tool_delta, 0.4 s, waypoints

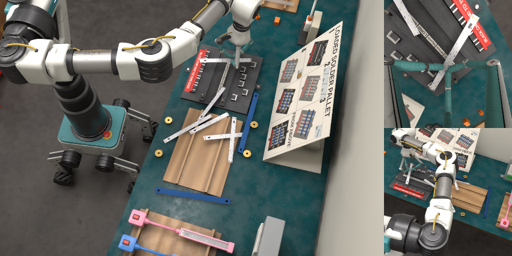R 99 1219 904, -12 99 2, -2 -2 100, 6, tips 0 -17 167, 5 3 167, -5 3 167. Base. Camera 1253, -3 89 46, 100 4 0

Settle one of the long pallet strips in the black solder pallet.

R477526520498497540494t500504498i497498498m503498499
